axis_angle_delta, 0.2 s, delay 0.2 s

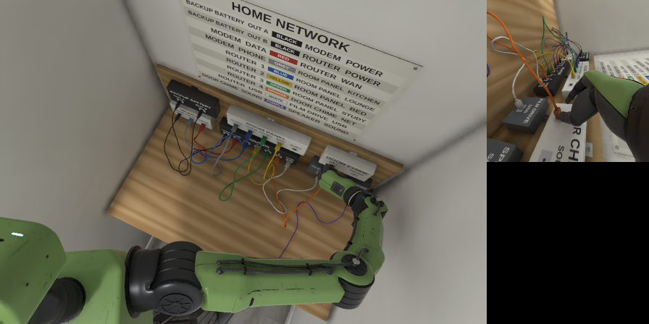R 359 -594 1019, 68 -23 -70, 38 92 7, 11, tips 16 28 124, 16 65 126, 6 43 72, -10 40 65. Base. Camera 75 -291 2063, 31 -2 -95, -8 -100 -1

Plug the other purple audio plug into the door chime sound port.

position: -1.3 5.5 4.2; rotation: 0.65 0.49 0.58 21.7; gripper: 1.1; thumb: 0.0 0.0 0.0; index: 0.0 0.0 0.0; middle: 0.0 0.0 0.2; ring: 0.0 0.0 0.1
base: 0.0 0.0 0.0
